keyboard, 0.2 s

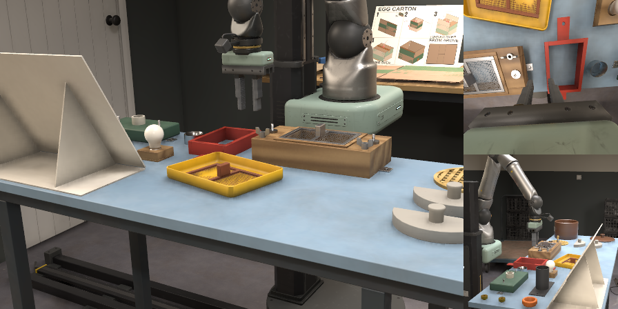R 29 273 1360, 1 100 0, -84 1 54, 30. Base. Camera 385, -1 28 96, 100 4 0

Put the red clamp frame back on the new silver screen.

> a15 f25 w10 q1
